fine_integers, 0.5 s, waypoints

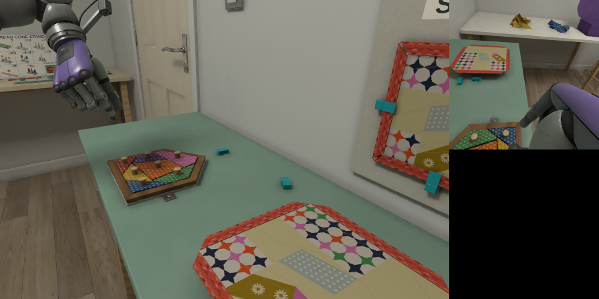R 582 157 162, 48 1 -88, -21 -97 -13, 10, tips 15 27 122, 15 68 123, 6 36 87, -9 31 79, -18 32 71. Base. Camera 619 -396 299, 29 87 -40, 95 -32 0
58237,15731,16209,-29500,3684,-7532,1037,1522,2674,12190,1493,6790,12289,609,3631,8691,-877,3110,7864,-1846,3227,7059,0,0,0

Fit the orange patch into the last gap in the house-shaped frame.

done
